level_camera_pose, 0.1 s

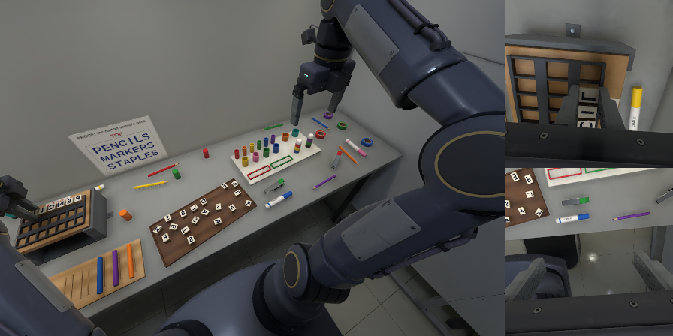R 157 271 413, 0 100 0, 89 0 46, 110. L -687 537 273, 0 100 0, -46 -1 89, 23. Base. Camera 648, 0 76 65, 100 0 0
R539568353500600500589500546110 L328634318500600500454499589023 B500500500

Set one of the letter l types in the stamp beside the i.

L328635318500600500454500589038
